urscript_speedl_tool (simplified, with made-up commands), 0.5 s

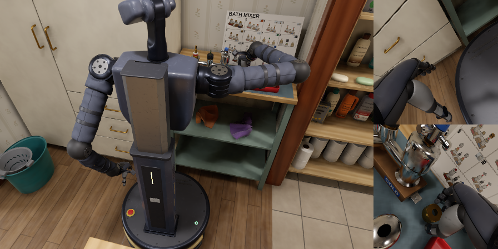R 324 788 1289, 0 100 0, -15 0 99, 33, tips 15 14 124, 15 80 126, 6 44 74, -10 40 66, -21 39 59. L -334 1264 902, 0 100 0, -16 0 -99, 96, tips 15 12 123, 21 -106 124, 4 -106 125, -13 -107 122, -28 -104 102. Base. Camera 1673, 1 68 73, 100 -1 0

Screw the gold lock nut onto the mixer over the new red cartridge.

right: speedl(in_tool([0.000, 0.000, 0.002, 0.00, 0.00, 0.00]), a=5)
right: rq_move(196)
right: set_thumb([0.000, 0.014, 0.000])
right: set_index([-0.001, -0.015, 0.000])
right: set_middle([0.000, 0.000, 0.000])
right: set_ring([0.000, 0.000, 0.000])
right: set_little([0.000, 0.000, 0.000])
left: speedl(in_tool([0.000, 0.000, 0.000, 0.00, 0.00, 0.00]), a=5)
left: rq_move(0)
left: set_thumb([0.000, 0.000, 0.000])
left: set_index([0.000, 0.000, 0.000])
left: set_middle([0.000, 0.000, 0.000])
left: set_ring([0.000, 0.000, 0.000])
left: set_little([0.000, 0.000, 0.000])
set_base([0.000, 0.000, 0.000])
